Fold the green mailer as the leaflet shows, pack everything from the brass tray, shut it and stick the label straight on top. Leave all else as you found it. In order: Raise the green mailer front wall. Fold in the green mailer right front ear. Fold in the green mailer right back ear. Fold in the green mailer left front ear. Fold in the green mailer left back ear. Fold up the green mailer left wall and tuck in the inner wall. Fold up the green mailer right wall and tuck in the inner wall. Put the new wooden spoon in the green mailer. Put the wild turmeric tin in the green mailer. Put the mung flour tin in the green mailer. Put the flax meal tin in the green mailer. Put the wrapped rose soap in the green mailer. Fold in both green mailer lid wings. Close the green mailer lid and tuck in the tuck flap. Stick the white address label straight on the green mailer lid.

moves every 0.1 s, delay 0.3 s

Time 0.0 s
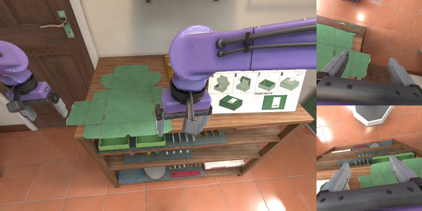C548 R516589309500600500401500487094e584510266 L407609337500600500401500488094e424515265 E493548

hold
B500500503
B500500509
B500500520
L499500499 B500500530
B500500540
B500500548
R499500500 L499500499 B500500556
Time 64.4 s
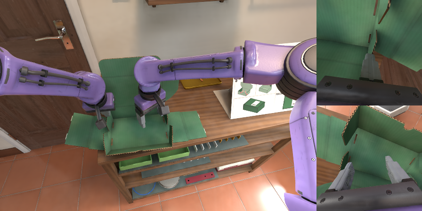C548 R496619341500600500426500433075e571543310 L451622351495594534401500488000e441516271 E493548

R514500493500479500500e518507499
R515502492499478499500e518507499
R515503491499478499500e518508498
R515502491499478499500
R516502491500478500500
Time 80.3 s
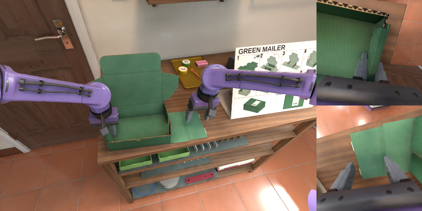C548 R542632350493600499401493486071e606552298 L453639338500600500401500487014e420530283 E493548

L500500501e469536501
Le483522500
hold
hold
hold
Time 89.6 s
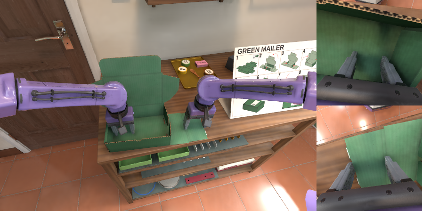C548 R540640348494600500401494488073e604554301 L467641341500600500401500488056e411547292 E493548

R490485501
R496497502499500502500 L499515500
R503510503499500503500
R507520504499500504500
R507521503499500504497
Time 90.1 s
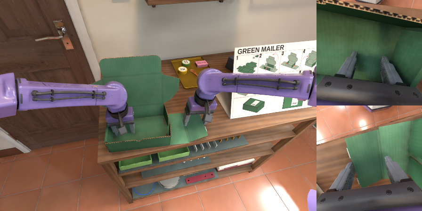C548 R539634348494600500401494487073e605552300 L467641341500600500401500488056e411547292 E493548

R504516503500500502500e505511500
R499509502500500499500
R494503501
R492499501500500497500
R492492501
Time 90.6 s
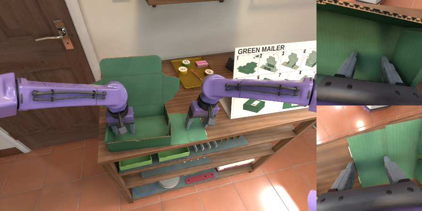C548 R542640348490599499401490487069e607555299 L467641341500600500401500488056e412547292 E493548

R492487501
R491483501
R493484502
R493485502
R492486502499500501500
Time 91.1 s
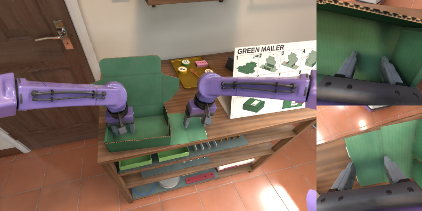C548 R539637347494600500401494487069e605553300 L467641341500600500401500488056e412547292 E493548

R490481502499500507500e507501495
R488476501498500513500e515506490
R486472500498500513500e512503491
R482470500498500509500e503496495
R476469500499500506500
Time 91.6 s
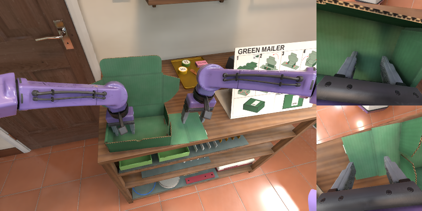C548 R536628347488599499401488487069e605550299 L467641341500600500401500488056e412547292 E493548

R472469499499500505500
R468472498
R464475498499500502500
R460480498e474486511
R457485498e471488513
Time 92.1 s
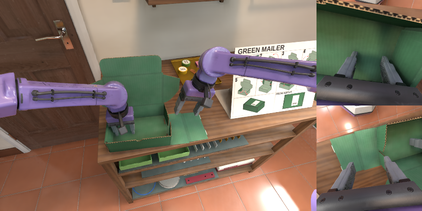C548 R526613346475597498404475488069e606548297 L467641341500600500401500488056e412547292 E493548

R456491498e469490513
R457496497e468490512
R470500499e478495508
R488501501
R510502504
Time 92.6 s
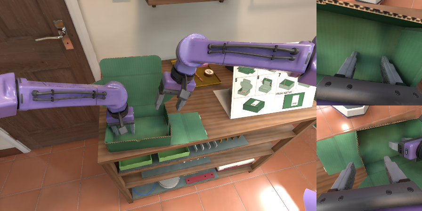C548 R508605344474597497404474488069e594542302 L467641341500600500401500488056e412547292 E493548

R526502506
R535502508
R537503508e528509489
R535506507e526511490
R533511507e524512491
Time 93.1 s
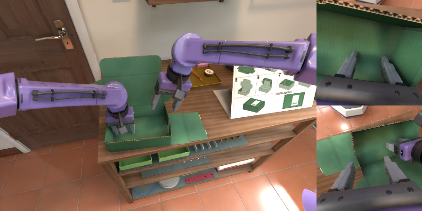C548 R508605344474597497404474488069e592541303 L467641341500600500401500488056e412547292 E493548

R532514507e521512491
R532515507e520512490
R532513507e520512489
R530510506e518511489
R523505506
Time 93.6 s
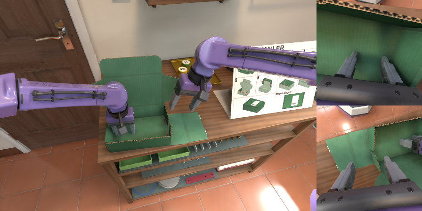C548 R524608346474596497404474488069e604546298 L467641341500600500401500488056e412547292 E493548

R514501504
R505499504
hold
hold
hold
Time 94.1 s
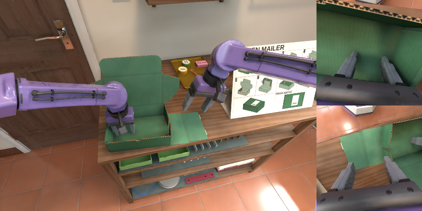C548 R535610347474596497404473488069e611550293 L467641341500600500401500488056e412547292 E493548

hold
hold
R499502503
R499503505
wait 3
R505512504500500496500
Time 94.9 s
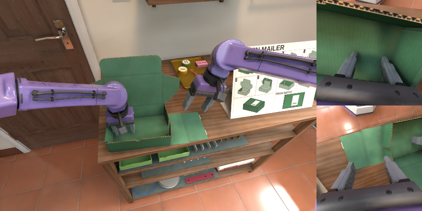C548 R535611347474597497404474488069e611550293 L467641341500600500401500488056e412547292 E493548

R512525505501500491500
R517538505501500487500
R519544505502500485500e493505510
R514546505501500489500
R508545504501500494500
R502538503
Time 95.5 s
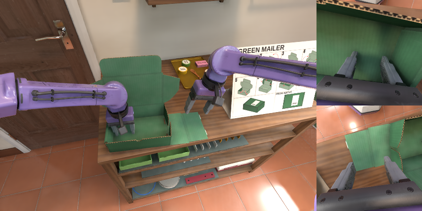C548 R539618348483598498402483488069e609550295 L467641341500600500401500488056e412547292 E493548

R499530502
R498520502
R499514502
R499511502
R499511502
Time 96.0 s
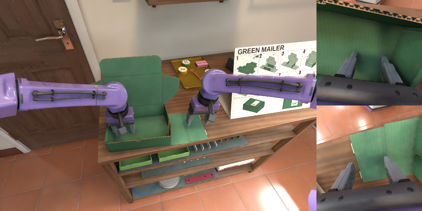C548 R542636349493600499401493487069e607554299 L467641341500600500401500488056e412547292 E493548

R496508502e498505503
R494505502
R493504502
R492504502
R493504502
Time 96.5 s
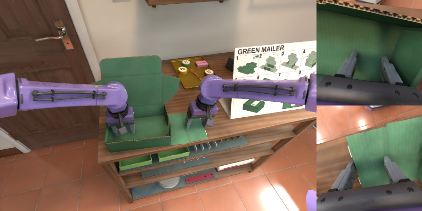C548 R542641349493600500401493487069e606555300 L467641341500600500401500488056e412547292 E493548

R494503502
R494503502
R494503502499500502500
hold
hold
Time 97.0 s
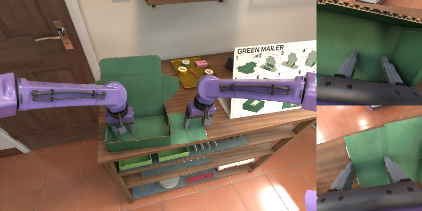C548 R541641349495600500401495487071e604555302 L467641341500600501401500488056e411547292 E493548

R494500502
R494497502
R493491502
R493485501
R491483501
R489483501
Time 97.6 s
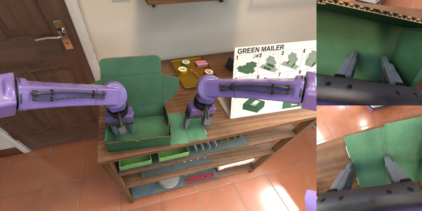C548 R540640349495600499401495488071e604555301 L467641341500600500401500488056e411547292 E493548

R488485501
R487485501500500503500e500497499
R485482501499500508500e508502495
R483476500498500514500
R481472500498500515500
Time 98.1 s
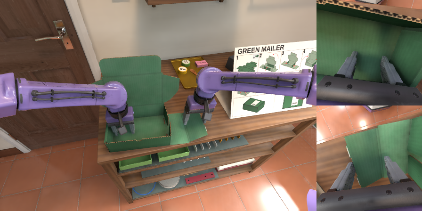C548 R539633348495600499401494488071e604551300 L467641341500600500401500488056e411547292 E493548

R479469500498500511500
R475468500499500508500
R470469499499500506500
R465471498e486489506
R462474498
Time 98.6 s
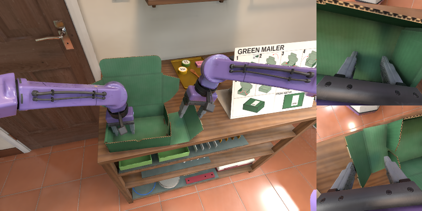C548 R532620347479598498403479488069e607551297 L467641341500600500401500488056e411547292 E493548

R459479497
R457485497
R455492497
R457496498e470494512
R470500499e480498509
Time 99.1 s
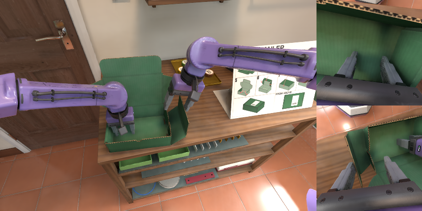C548 R516607345475597497404475488069e599545300 L467641341500600500401500488056e412547292 E493548

R488502501
R510502504
R525502506
R534502508
R536503508
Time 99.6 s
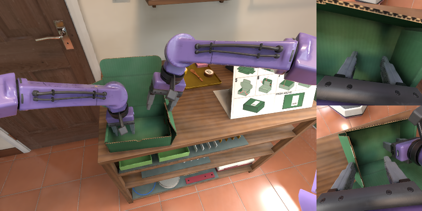C548 R503605344475597497404475488069e588541305 L467641341500600500401500488056e412547292 E493548

R535507507e527512489
R533511507
R532514507
R532514507
R532512507
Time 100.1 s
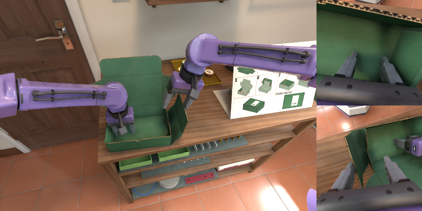C548 R516606345474597498404474488069e599543300 L467641341500600500401500488056e412547292 E493548

R531510507
R523505505
R513501504
hold
R501501503
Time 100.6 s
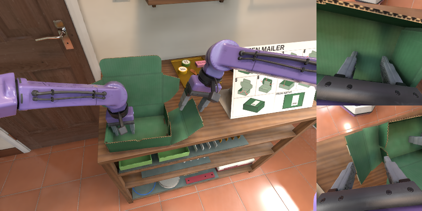C548 R533611348474597498404474488069e608549295 L467641341500600500401500488056e412547292 E493548

hold
hold
R510502504498500508497
R520503506497500516496
R527507507497500521497
R527511506497500522500
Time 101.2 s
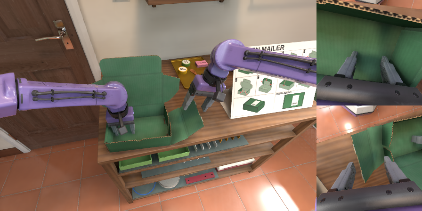C548 R535611348474597497404474488069e610549293 L467641341500600500401500488056e412547292 E493548

R523516506497500522497
R519521506497500522500
R516526505497500522497
R513529504497500521500
R504532503497500517497
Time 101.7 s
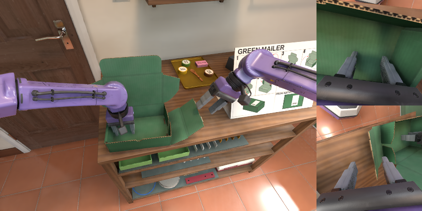C548 R546615349444583493418444490060e622562284 L467641341500600500401500488056e412547292 E493548

R493532501498500511500
R482522500499500505497e497508507
R477508499500500501500
R477494499
R477486499
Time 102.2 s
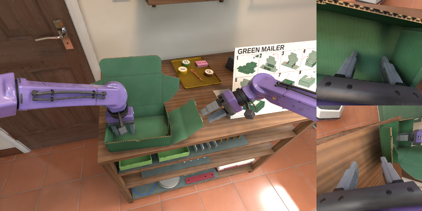C548 R549626350425565491436424492054e625571282 L467641341500600500401500488056e412547292 E493548

R473487500500500502500
R466492499499500504500
R462500498499500505500
R460505497499500505500
R461505497499500504500
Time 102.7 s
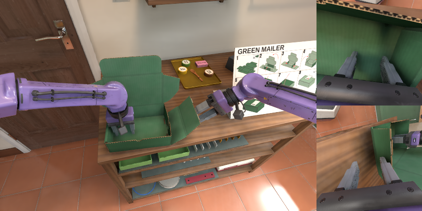C548 R537624348423563491437422491051e623570285 L467641341500600500401500488056e412547292 E493548

R462502497499500503500
R465496498500500500500
R467494498500500497500e487492514
R472494499501501492500
R476498499501501489500
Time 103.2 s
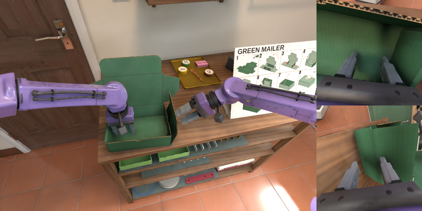C548 R520624346419558490443418492051e618569292 L467641341500600500401500488056e412547292 E493548

R481500500502500485500
R485504501502499483500
R489505501502500480500
R493507502502500479500
R496507502502500478500e467468510
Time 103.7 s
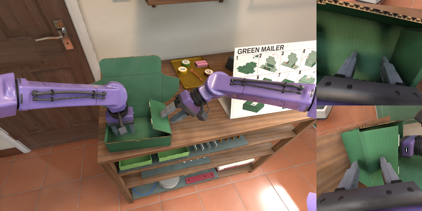C548 R509622345429570492431428491051e611562298 L467641341500600500401500488056e411547292 E493548

R497508503503500477500e465470509
R498509503503500477500
R498511503503500477500
R498513503503500477500
R499514503503501478500
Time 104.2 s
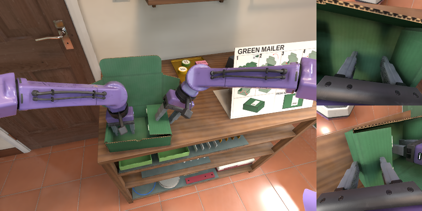C548 R506624344455589495411455489051e598548303 L467641341500600500401500488056e412547292 E493548

R499516503503501479500 L499510500
R499518503502500481500 L499502499
R500522503501500485500e466499506 L499488500
R501523502501500490500e477505507 L499471500
R502520500 L501454500
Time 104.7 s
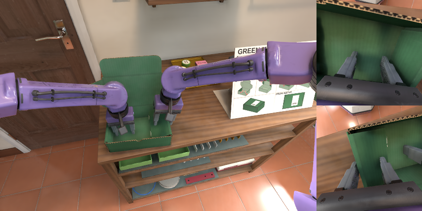C548 R506629344488599499401488488051e578537306 L467641341500600500401500488056e412547292 E493548

R501517499 L501451499e495480486
L501466499e497488491
R500505500 L500484500
R500502500500500500497
R500501500500500500508
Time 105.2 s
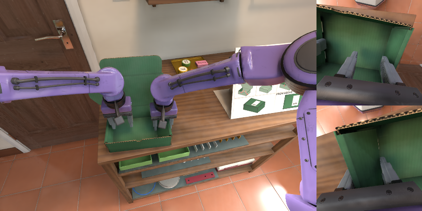C548 R506638344500600500401500488051e568538308 L467625340500600500401500488055e410540287 E493548

R500501500 L500501500
hold
hold
hold
hold
